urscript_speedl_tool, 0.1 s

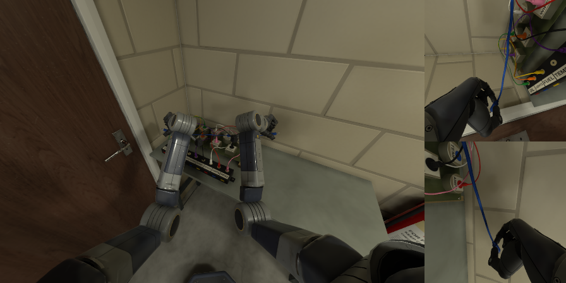R 277 403 502, 76 64 -3, 7 -3 100, 1, tips 17 35 106, 19 57 107, 6 44 64, -10 42 58, -22 41 53. L -215 403 530, -75 64 18, -21 4 -98, 1, tips 18 -34 106, 19 -57 108, 7 -44 65, -10 -42 58, -22 -41 52. Base. Camera 625, 0 66 75, 100 0 0

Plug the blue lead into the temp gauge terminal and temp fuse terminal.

speedl(in_tool([0.033, 0.057, -0.038, -0.01, 0.44, 0.17]), a=5) # right
rq_move(255) # right
set_thumb([0.000, 0.000, 0.000]) # right
set_index([0.000, 0.000, 0.000]) # right
set_middle([0.000, 0.000, 0.000]) # right
set_ring([0.000, 0.000, 0.000]) # right
set_little([0.000, 0.000, 0.000]) # right
speedl(in_tool([0.012, -0.012, -0.006, 0.02, 0.38, -0.32]), a=5) # left
rq_move(255) # left
set_thumb([0.000, 0.000, 0.000]) # left
set_index([0.000, 0.000, 0.000]) # left
set_middle([0.000, 0.000, 0.000]) # left
set_ring([0.000, 0.000, 0.000]) # left
set_little([0.000, 0.000, 0.000]) # left
set_base([0.000, 0.000, 0.00])
